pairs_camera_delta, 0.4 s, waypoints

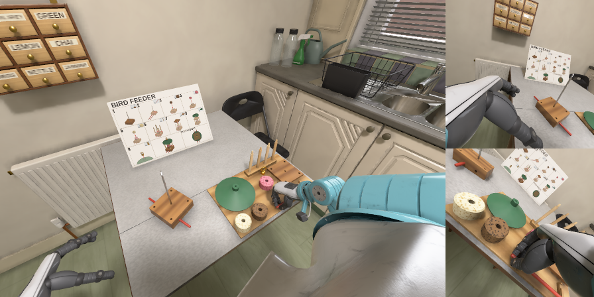R 207 206 664, 0 76 65, -55 -54 64, 3, tips 15 38 124, 21 56 125, 4 57 125. L -293 252 432, 58 6 81, 71 46 -54, 96, tips 15 12 123, 21 -106 124, 4 -106 125. Base. Head -45 41. Camera 1367, 0 -76 -65

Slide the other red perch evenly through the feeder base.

R: position x=-1 y=-20 z=-18 rotation rx=+0.0 ry=-3.1 rz=-2.7 grip=-2 thumb thumb_x=+1 thumb_y=+13 thumb_z=-4 index index_x=-1 index_y=-10 index_z=-4 middle middle_x=+0 middle_y=-4 middle_z=-1 | L: position x=+0 y=+0 z=+0 | head pan=+0.1 tilt=+0.0
